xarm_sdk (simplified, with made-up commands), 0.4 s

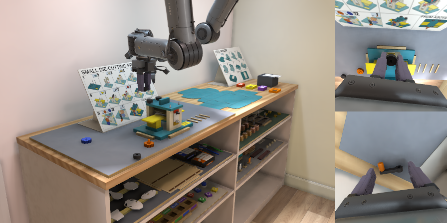R 536 -222 898, -3 3 -100, -66 75 4, 79. L 318 60 1018, 0 0 -100, -14 -99 0, 25. Base. Camera -568 991 1307, 60 -74 -30, -78 -63 0
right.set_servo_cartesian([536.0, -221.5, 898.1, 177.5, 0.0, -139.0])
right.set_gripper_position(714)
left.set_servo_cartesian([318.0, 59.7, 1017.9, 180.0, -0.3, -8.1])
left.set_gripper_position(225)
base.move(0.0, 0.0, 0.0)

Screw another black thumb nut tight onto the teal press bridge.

right.set_servo_cartesian([532.6, -222.5, 896.7, 177.5, -0.1, -139.0])
left.set_servo_cartesian([314.6, 58.7, 1017.4, 179.9, -0.2, -8.0])
left.set_gripper_position(0)
base.move(-81.8, -24.2, 0.1)
